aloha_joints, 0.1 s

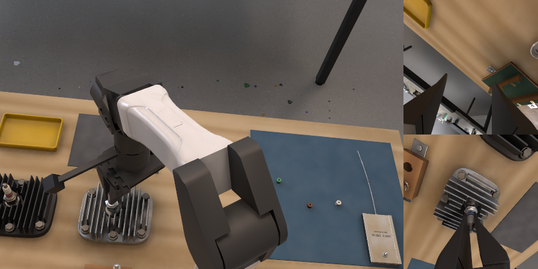R joints 36 1 115 64 90 81, 248 -111 71, 0 1 -100, 72 70 0, 11. L joints -17 -17 123 48 72 15, 328 316 120, 49 -17 -85, -36 85 -38, 75. Camera -124 -212 832, 57 -5 -82, 9 -99 12
[-0.299, -0.292, 2.140, 0.834, 1.256, 0.257, 1.00, 0.620, 0.010, 2.014, 1.115, 1.565, 1.417, 0.15]

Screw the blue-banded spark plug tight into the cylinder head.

[-0.299, -0.292, 2.140, 0.834, 1.256, 0.257, 1.00, 0.621, -0.055, 2.078, 1.114, 1.562, 1.806, 0.11]
